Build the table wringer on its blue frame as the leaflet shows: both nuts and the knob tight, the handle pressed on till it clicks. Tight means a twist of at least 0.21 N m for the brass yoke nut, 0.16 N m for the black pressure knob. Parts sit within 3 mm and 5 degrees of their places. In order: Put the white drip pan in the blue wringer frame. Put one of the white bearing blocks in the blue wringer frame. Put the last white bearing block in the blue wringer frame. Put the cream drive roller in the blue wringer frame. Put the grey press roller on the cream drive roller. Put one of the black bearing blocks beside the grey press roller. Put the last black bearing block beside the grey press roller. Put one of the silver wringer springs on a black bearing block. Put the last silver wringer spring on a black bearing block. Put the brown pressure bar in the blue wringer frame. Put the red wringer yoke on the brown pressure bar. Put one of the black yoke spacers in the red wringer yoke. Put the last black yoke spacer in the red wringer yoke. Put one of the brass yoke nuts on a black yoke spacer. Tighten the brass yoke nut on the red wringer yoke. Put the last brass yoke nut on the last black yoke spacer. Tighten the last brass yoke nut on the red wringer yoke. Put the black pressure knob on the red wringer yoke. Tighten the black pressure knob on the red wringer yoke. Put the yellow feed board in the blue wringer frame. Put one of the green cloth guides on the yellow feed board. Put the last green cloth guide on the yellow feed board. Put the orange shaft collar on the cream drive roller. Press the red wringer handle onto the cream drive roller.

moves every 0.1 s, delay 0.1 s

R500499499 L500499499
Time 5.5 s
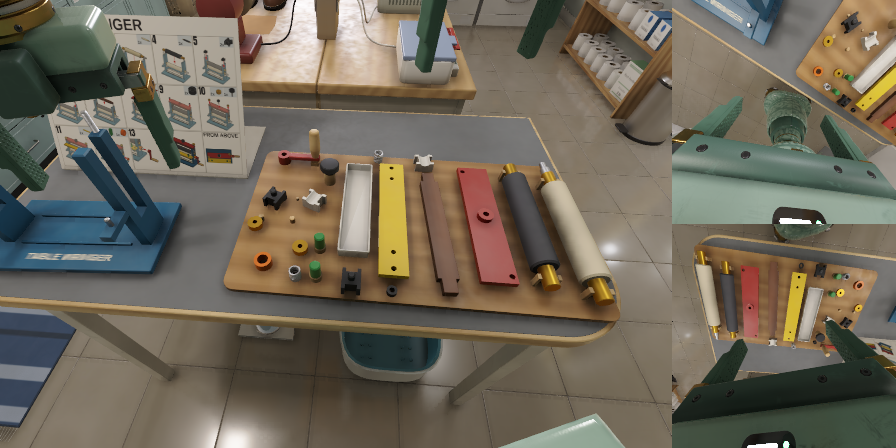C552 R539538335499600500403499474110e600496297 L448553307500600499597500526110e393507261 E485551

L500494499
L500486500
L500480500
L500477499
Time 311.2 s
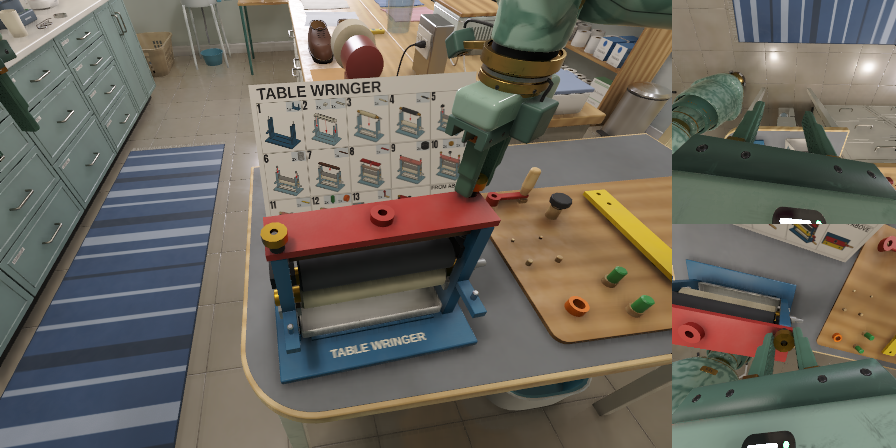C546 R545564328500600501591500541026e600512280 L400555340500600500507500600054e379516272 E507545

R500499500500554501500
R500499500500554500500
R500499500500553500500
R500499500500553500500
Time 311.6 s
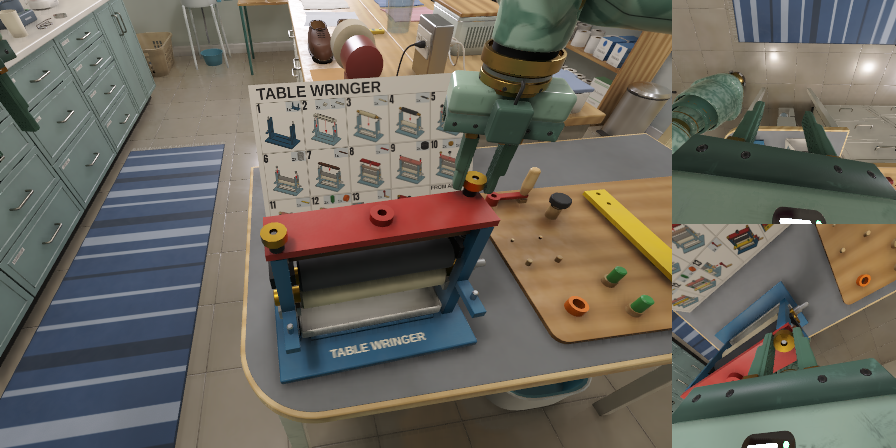C546 R546564328500600501592501460026e601514281 L400555340500600500507500600054e379516272 E507545

R500499500501554500500
R499499500501554500500
R499499500500553500500
R499499500500550501500
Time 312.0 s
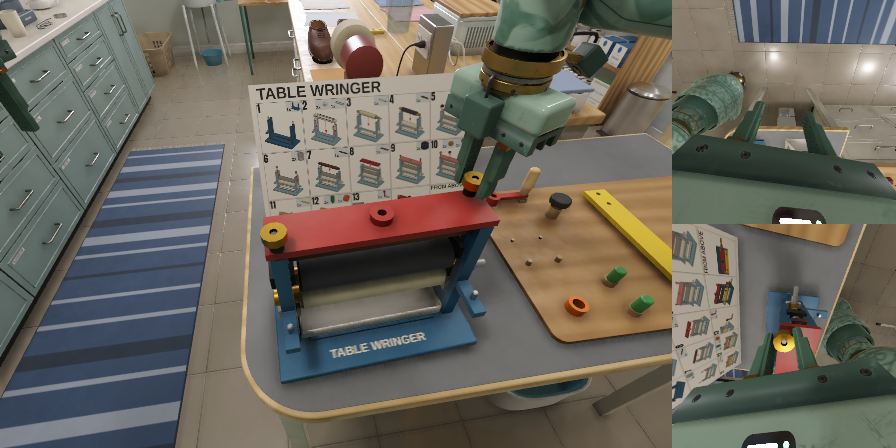C546 R546564328500600501533501405026e601516282 L400555340500600500507500600054e379516272 E507545

R499499500500531501500
R499499501500510500500
hold
hold
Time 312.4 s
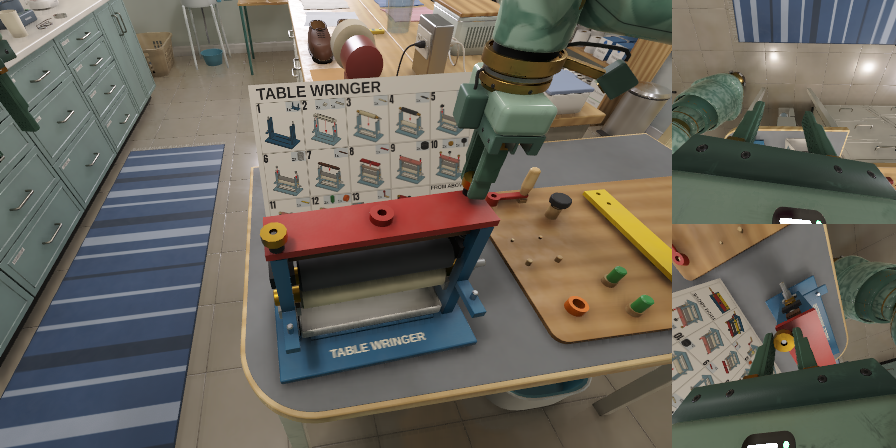C546 R546564328500600501495501400026e601518282 L400555340500600500507500600054e379516272 E507545

R499499501501504500490
R499499501501510500490
R499499501500511500490
R499499501500511500500
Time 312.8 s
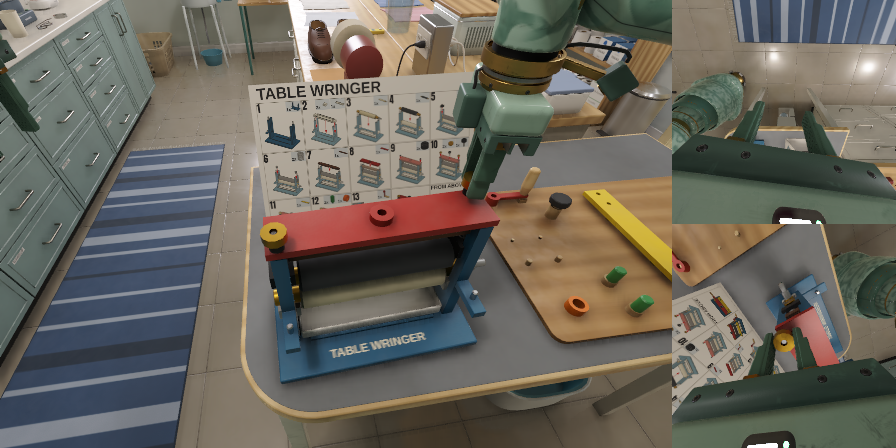C546 R546564328500600501485501401025e601518282 L400555340500600500507500600054e379516272 E507545

R499499501501512500500
R499499501501512500500
R499499501500512501500
R499499501500512501500
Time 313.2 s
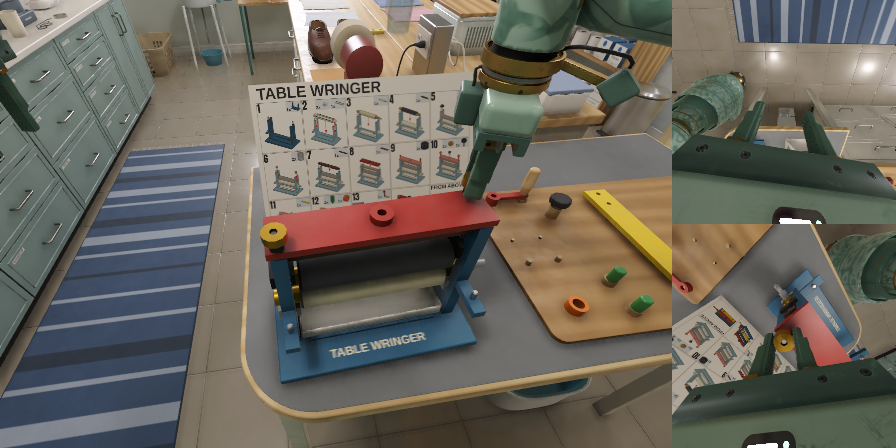C546 R546564328500600501467501405025e601519282 L400555340500600500507500600054e379516272 E507545

R499499501501512500500
R499499501501511500500
R499499501501508500500
R499499501501506500500
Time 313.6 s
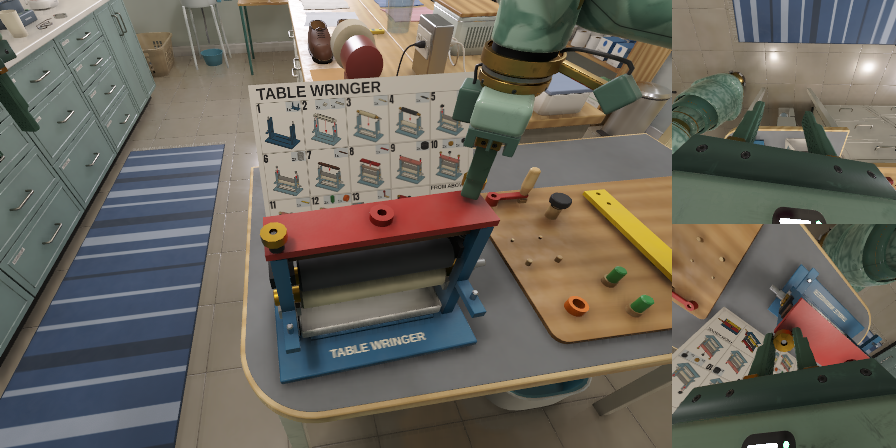C546 R546564328500600501452501412025e601519283 L400555340500600500507500600054e379516272 E507545

R499499501501505500500
R499499501501504500500
R500500500500499500500
hold
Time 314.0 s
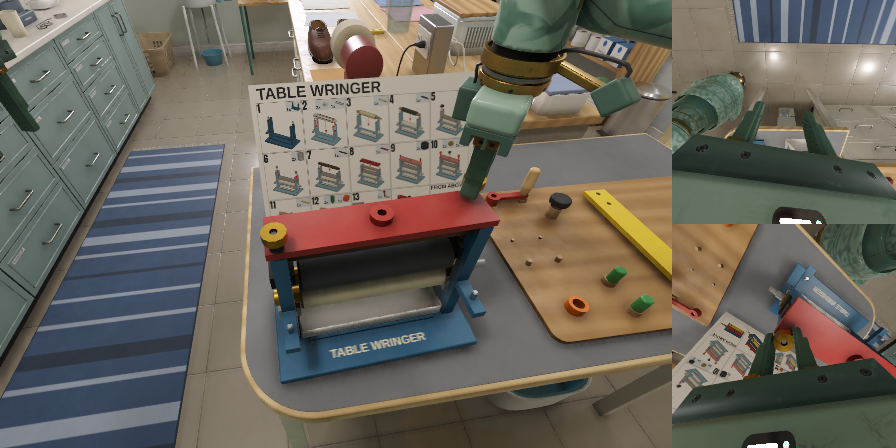C546 R546564328500600501447500415025e601519283 L400555340500600500507500600054e379516272 E507545

hold
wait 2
R500500500500499500536
hold
hold
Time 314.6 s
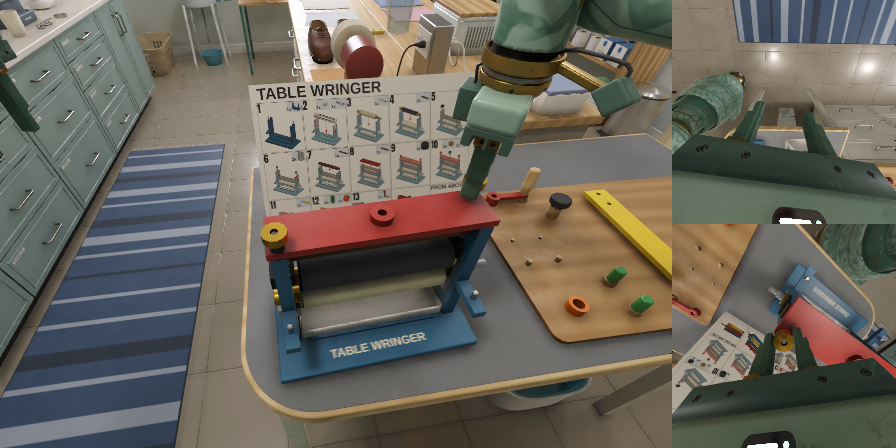C546 R546564328500600500448500415043e601519283 L400555340500600500507500600054e379516272 E507545

hold
R500496499
R500483499500499500500
R505476500500497500500
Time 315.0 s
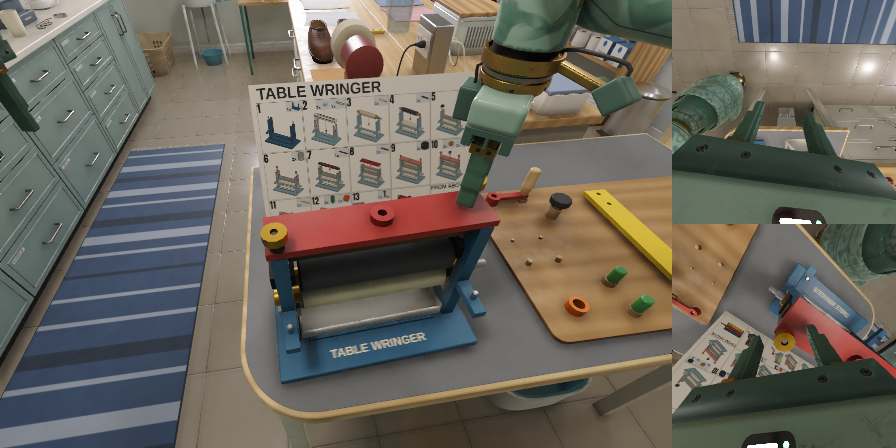C546 R546563328500600500449500414061e601518282 L400555340500600500507500600054e379516272 E507545

R522487501500490500500
R539504502500484500500
R546517503500481500500
R546523503500480500500
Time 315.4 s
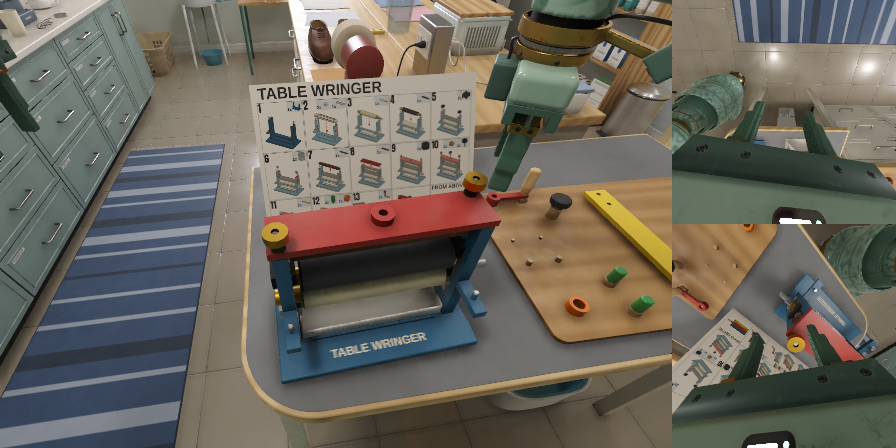C546 R557560329500600501465500406061e609517277 L400555340500600500507500600054e379516272 E507545

R545525502500480500500
R545525502500480499500
R545525503500480499500
R545525503500480500500
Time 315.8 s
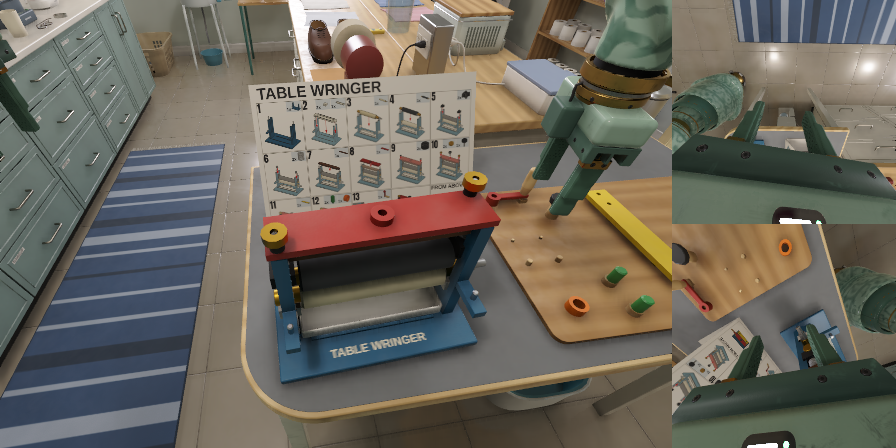C546 R578571331500600500496500400061e619523270 L400555340500600500507500600054e379516272 E507545

R545525502500480500500
R545525502500480499500
R545525503500480499500
R545526503500480500500
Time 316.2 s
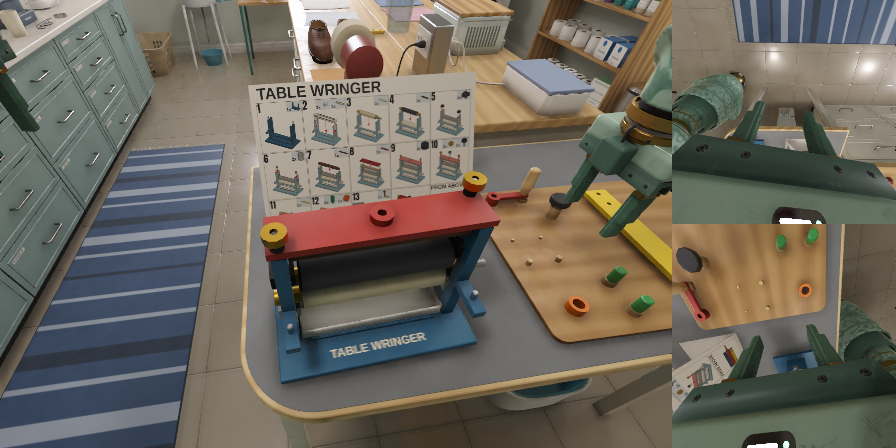C546 R598583332500600500527500404061e624528264 L400555340500600500507500600054e379516272 E507545

R544527503500480500500
R540529502501481499500
R530530502501483499500
R520528501500486500500
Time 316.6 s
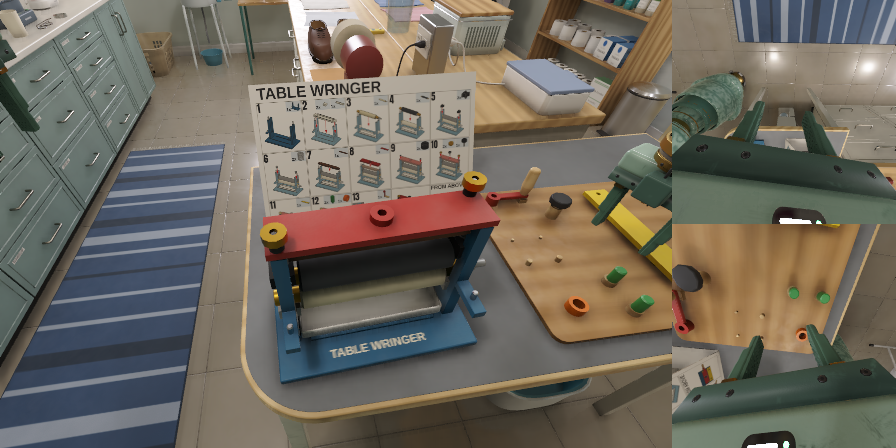C546 R616596334500600500554500416061e626534262 L400555340500600500507500600054e379516272 E507545

R509516500500492500500
R502504500
hold
hold
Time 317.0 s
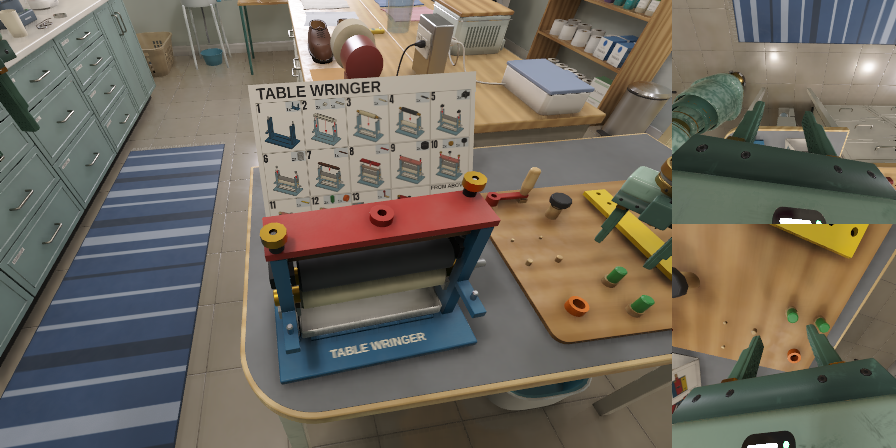C546 R620602334500600500562500422061e626536263 L400555340500600500507500600054e379516272 E507545

hold
hold
B500496504
B499486513
B499474525
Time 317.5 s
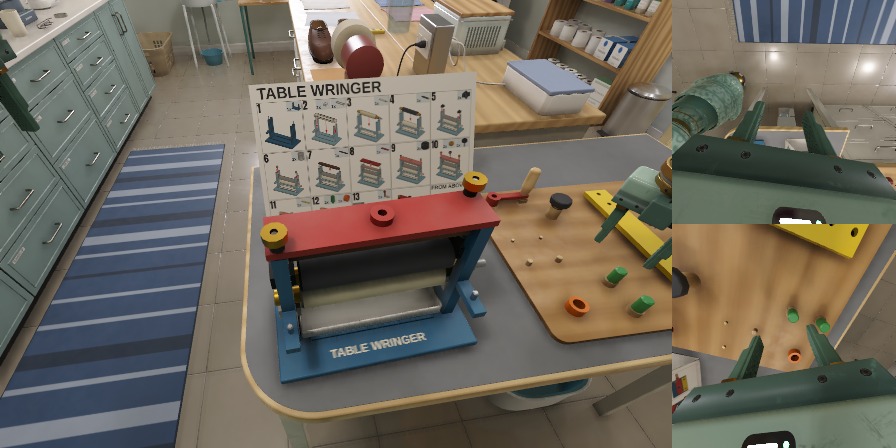C546 R620602334500600500562500422061e628536263 L400556340500600500507500600054e381516271 E507545

B499464535
B499456543
B499451547
B499451547
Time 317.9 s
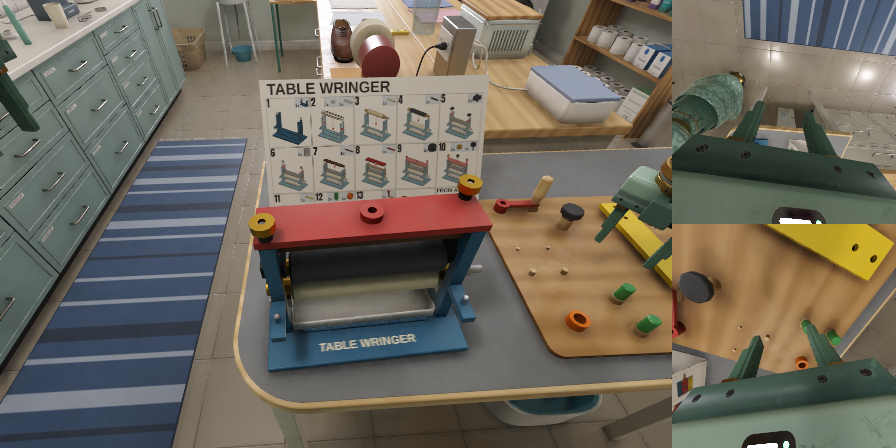C546 R620602334500600500562500422061e628536265 L400555340500600500507500600054e381516269 E507545

B499454544
B499461537
B499472527
B500484515
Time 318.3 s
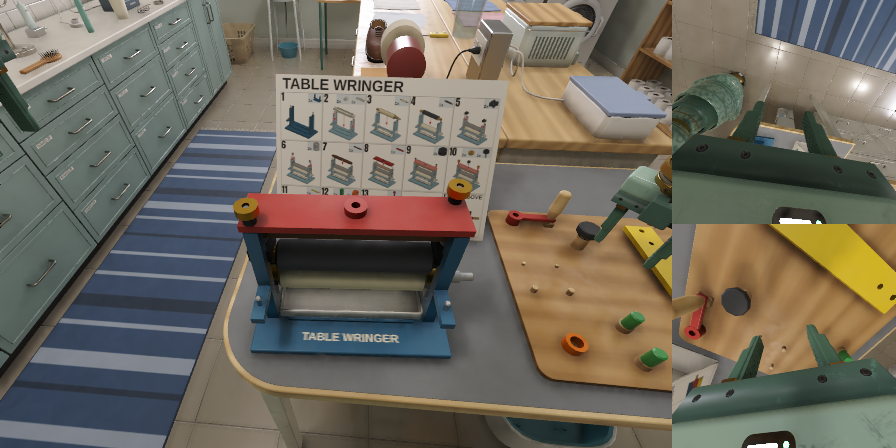C546 R620602334500600500562500422061e626536264 L400555340500600500507500600054e379517271 E507545

B499492508
B496489511
B493480520
B491470530
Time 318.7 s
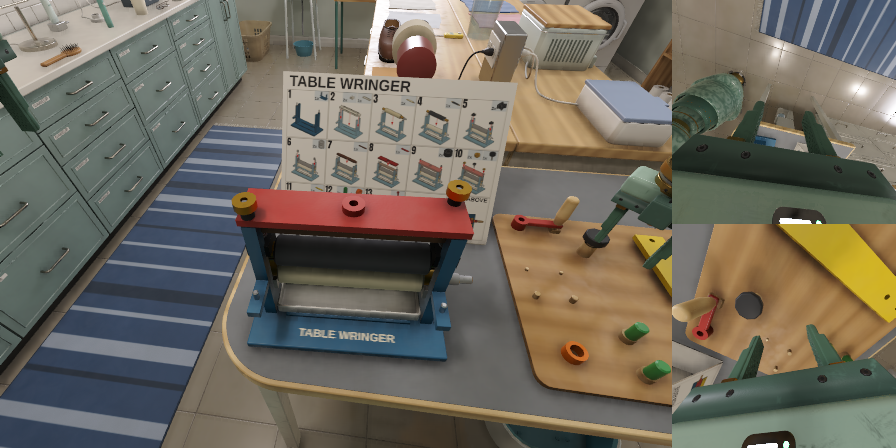C546 R620601334500600500562500422061e628536263 L400556340500600500507500600054e381516270 E507545

B489462537
B488458542
B487456544
B487457543
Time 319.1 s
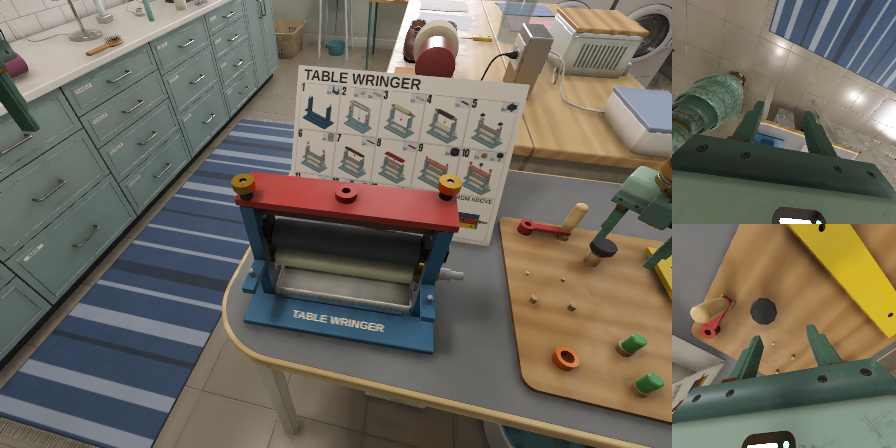C546 R620602334500600500562500422061e628536264 L400555340500600500507500600054e380516269 E507545

B488461539
B490468532
B493477523
B496488512
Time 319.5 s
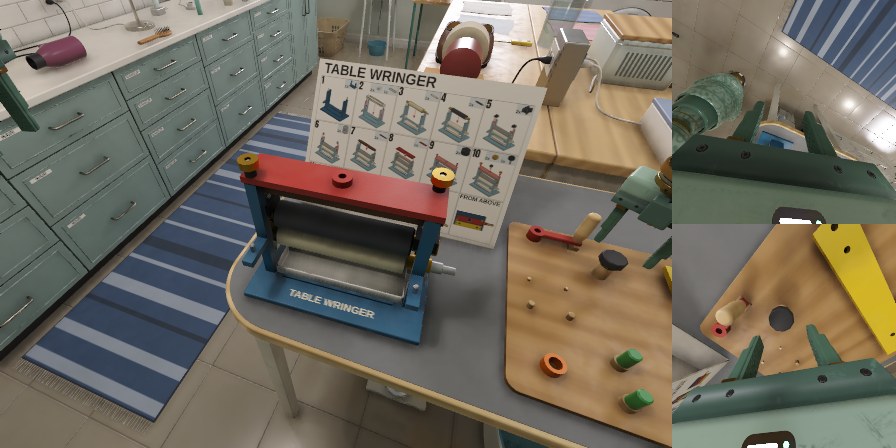C546 R620602334500600500562500422061e626536263 L400555340500600500507500600054e379517271 E507545

hold
hold
hold
hold
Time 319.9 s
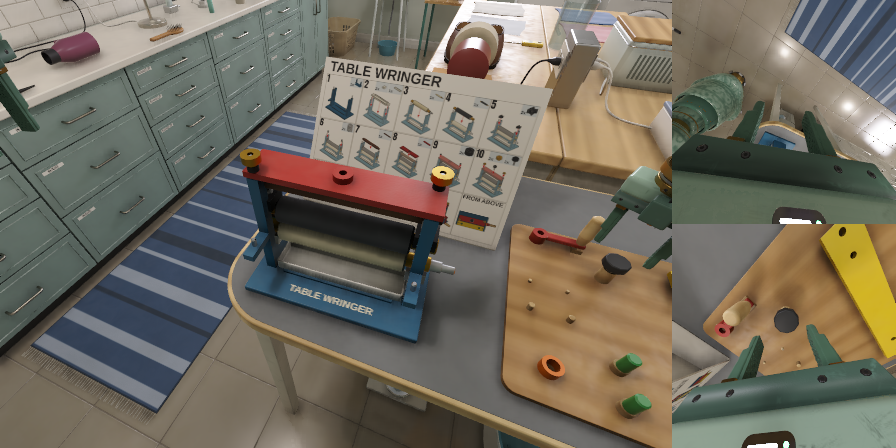C546 R620602334500600500562500422061e626536263 L400555340500600500507500600054e379516272 E507545

R503509499
R505519500
R504521500
R502517499
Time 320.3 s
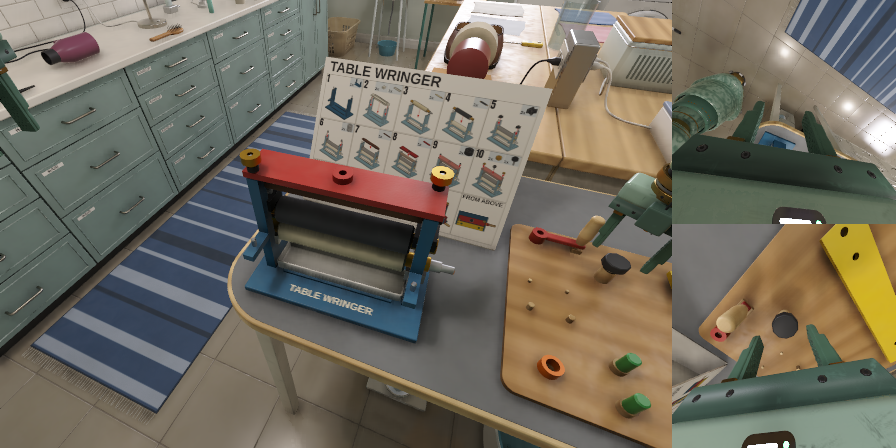C546 R621607334500600500562500422061e626539263 L400555340500600500507500600054e379516272 E507545

R501513499
R500510499
R500505500
hold
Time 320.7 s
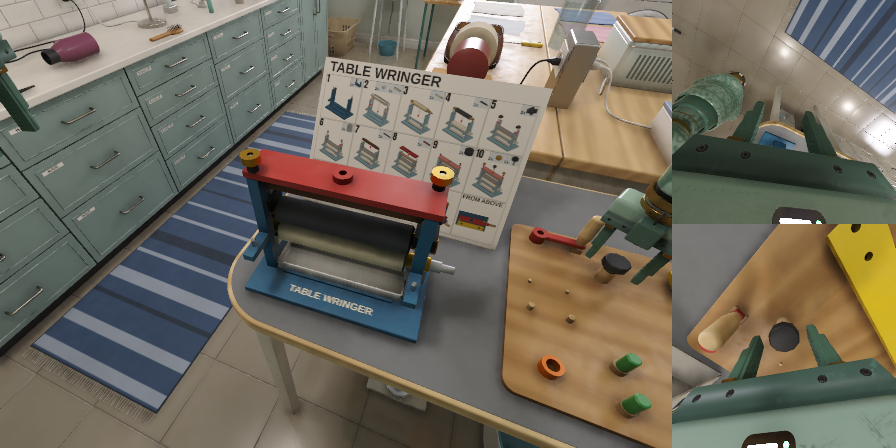C546 R622613334500600500562500422061e626541264 L400555340500600500507500600054e379516272 E507545

hold
hold
hold
R500500499500500500460
R499500499500500500460
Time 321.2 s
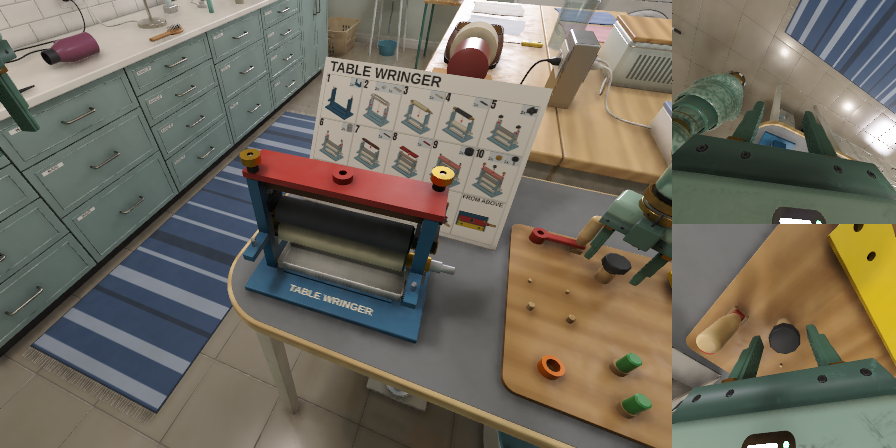C546 R622613334500600500562500422043e626541264 L400555340500600500507500600054e379516272 E507545

R499499500500500500460
R500499500500500500490
R500499500500500500490
R500499500500500500490
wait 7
R499499500
hold
hold
R500484500
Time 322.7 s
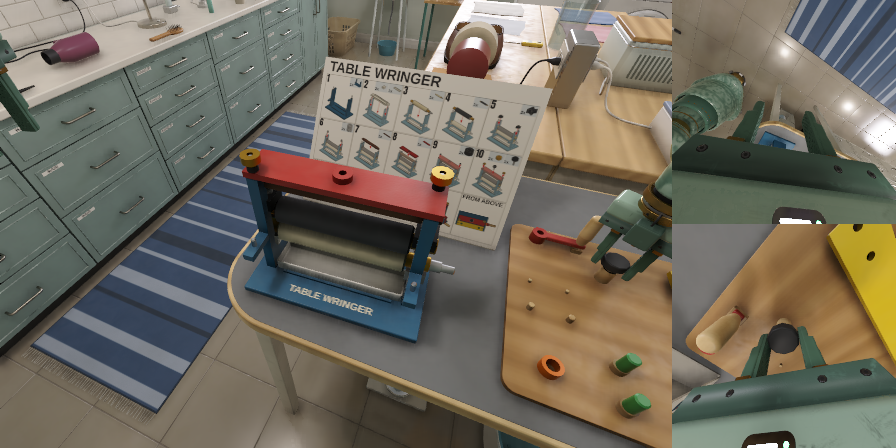C546 R622613334500600499562499421038e625541264 L400555340500600500507500600054e379516272 E507545

R500469500500499500500
R500463500500491500500
R500462500500482500500
R497456499500476501500
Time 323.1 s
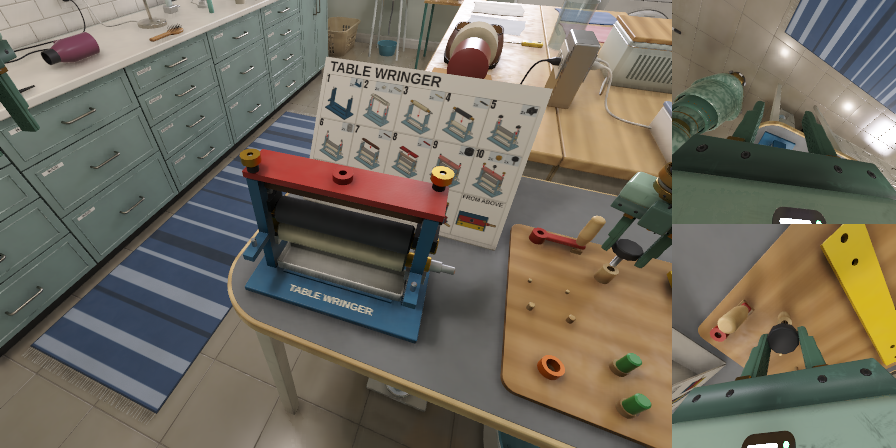C546 R622600334501600500570499428038e626534263 L400555340500600500507500600054e379516272 E507545

R492451500500471501500
R484450500499469500500
R475452500499469500500
R466458501500468500500
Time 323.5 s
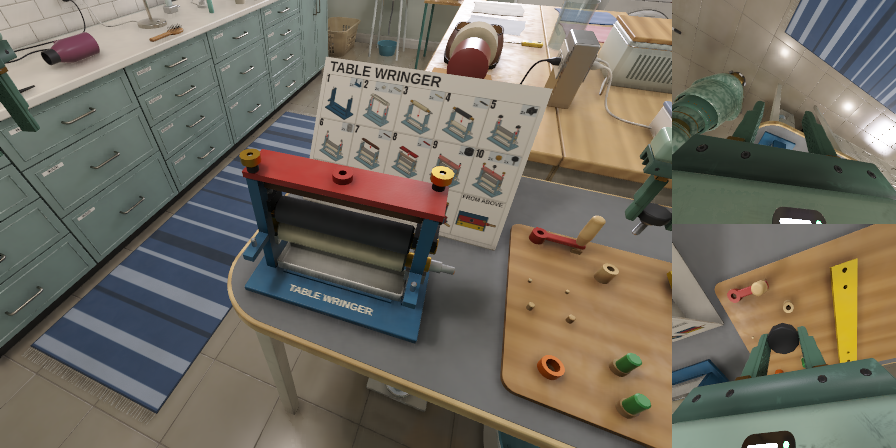C546 R616579334500600500594500465038e624523263 L400555340500600500507500600054e379516272 E507545

R460465501500468500500
R454472501499468500500
R450477501499468501500
R448481501500469501500
